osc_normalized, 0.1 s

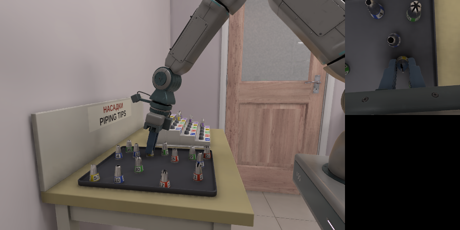R 591 -55 30, 25 4 -97, 14 -99 -1, 19. Camera 336 484 233, 31 -94 -16, -95 -31 -1

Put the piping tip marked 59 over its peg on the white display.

[-0.004, -0.019, 0.078, 0.000, 0.000, 0.000, 0.72]
